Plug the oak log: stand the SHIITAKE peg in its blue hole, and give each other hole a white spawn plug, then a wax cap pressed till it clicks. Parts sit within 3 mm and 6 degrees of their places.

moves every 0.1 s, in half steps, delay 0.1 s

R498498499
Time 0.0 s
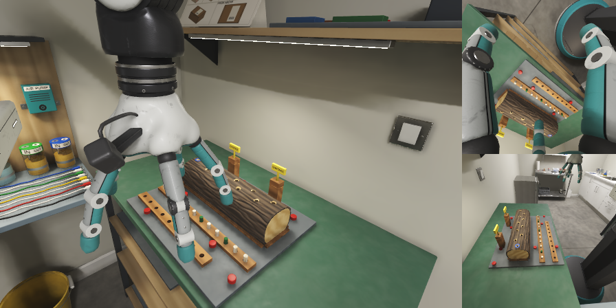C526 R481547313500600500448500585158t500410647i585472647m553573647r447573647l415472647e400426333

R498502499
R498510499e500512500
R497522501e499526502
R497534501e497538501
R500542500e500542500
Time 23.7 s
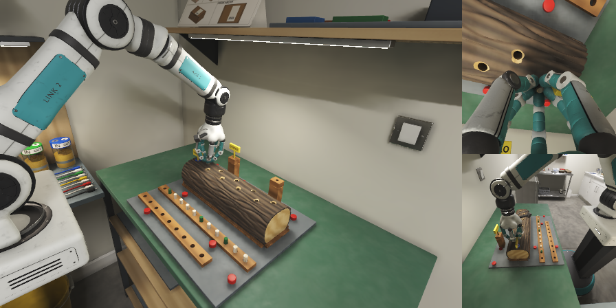C526 R484603457487599504483494598011t500487646i513496646m508511646r492511646l487496646e437492384

R502484496t500496500i503499500r498503500l496499500
R502464496i502499501m502502501r498503501l497499501
R498448495t500499501
R495440493i501500501m501501501
R486454483i501500501l499500501
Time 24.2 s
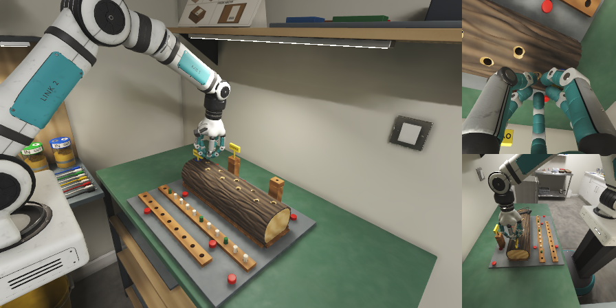C526 R484596457487599504483494598020t500482646i517494646m511514646r489514646l483494646e436489382

R472480468t500499500m500501500r500501500
R457508454500496500500t500498500i502499500m501502500r499502500l498500500
R445528442499492497500
R442538439499486493500
R446540445498476487500
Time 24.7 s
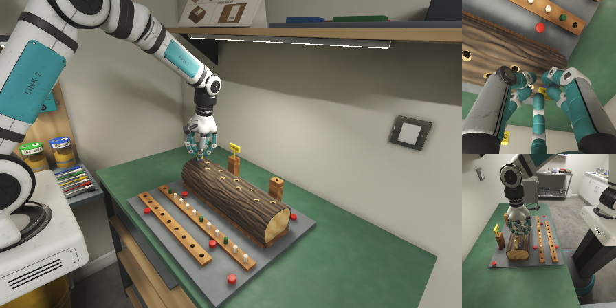C526 R475594448488599504480494598024t500480646i519494646m512516646r488516646l481494646e429482374

R450542450497472485500
R450548450497474485500
R453556449499482490500
R455564450
R468562462
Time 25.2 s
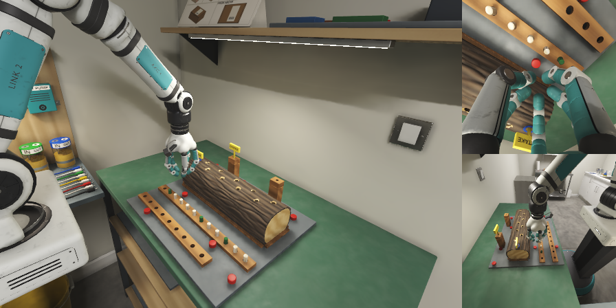C526 R461607434500600501460499591025t500480646i520494646m512517646r488516646l481494646e421476369

R482552479
R493532492
R497514494
hold
hold
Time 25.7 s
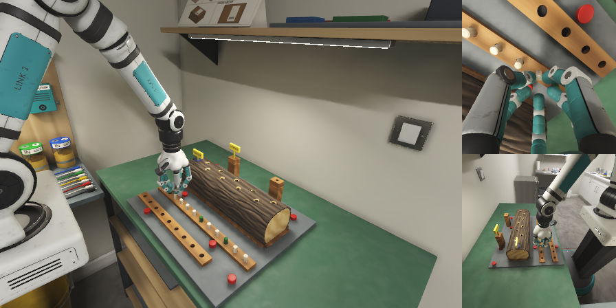C526 R457619429500600500459500591025t500480646i520494646m512517646r488516646l481494646e422478372

R501498498
R501512498
R501526498
R501530498498500499500
R501526498t500502500i499500500m499499500r501499500l501500500
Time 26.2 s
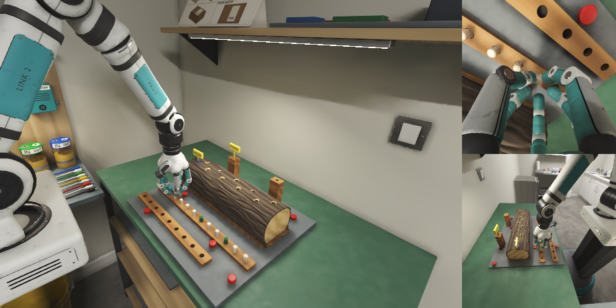C526 R457622429500600500459500591025t500480646i520494646m512517646r488516646l481494646e423480374

R499518497t500505500i496501500m497496500r503496500l504501500
R499506497i492503500m495494500r505494500l507502500
R499500497t500505500i496502500m497496500r503496500l504501500
Rt500505500i495502500m497496500r503496500l505501500
Rt500505500i496501500m498496500r503496500l505501500
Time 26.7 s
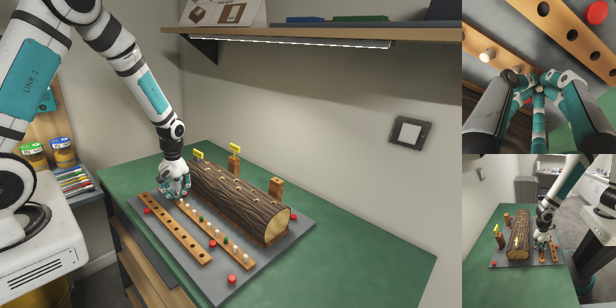C526 R457626429500600500459500591014t500485647i514495647m509512647r491512647l485495646e425482377

Rt500502499i495501498m497496498r503496498l504501498
R499494497t500506496i490503494m494492494r506492494l509503494
R499474497t500510493i485505490m491488490r509488490l513505491
R503448499
R511420506i487505492m492489492r508489492
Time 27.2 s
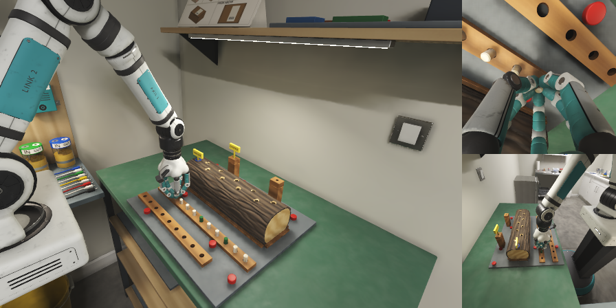C526 R457624429500600500459500591007t500488646i511496646m507509646r493509646l489496645e424481376

R520404513503500499500
R536410522506500494500
R551426528511500488500
R566440534513500484500
R576448537512500486500
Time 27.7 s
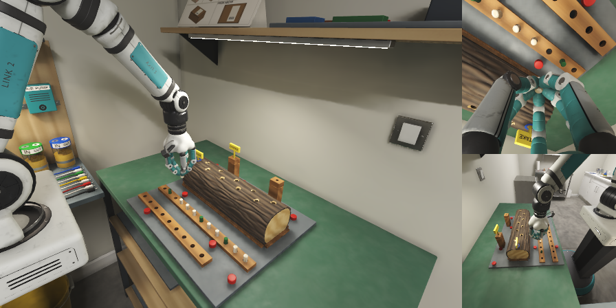C526 R464602434505600504459498591007t500488645i511496646m507509645r493509646l489496645e419474366

R579462539499500502500
R575480534487500516500
R555502524487500516500
R533516511491500509500
R511512501l512503493
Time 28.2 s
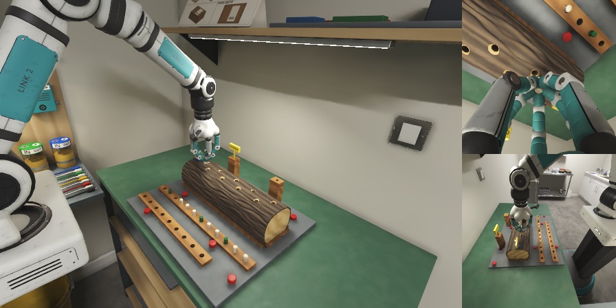C526 R484595444502600502459499591007t500488645i511496646m507509645r493509646l489496645e428481373

hold
R500498496
hold
hold
hold
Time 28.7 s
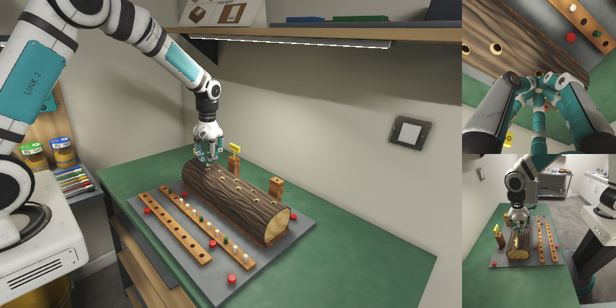C526 R485597444501600500459500591007t500488646i511496646m507509645r493509646l489496645e430483375

R499512497
R499526497t500507496i491503494m494492494r506491494l509503494
R499532497t500502499i497501498m498497498r502497498l503501498
R499528497t500499500i501500500m500501500r500501500l499500500
R499516497
